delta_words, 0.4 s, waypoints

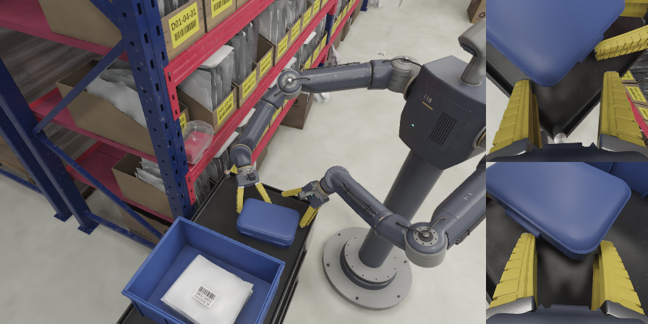R 42 1088 780, 23 64 -73, -97 8 -24, 99. L 196 1065 760, -57 82 3, -46 -35 82, 110. Camera 1959, 0 72 69, 100 1 0

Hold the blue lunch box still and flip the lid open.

R right 0 close 1 L left 6 down 17 near 2 tipnear 14 ccw 2 tipleft 2
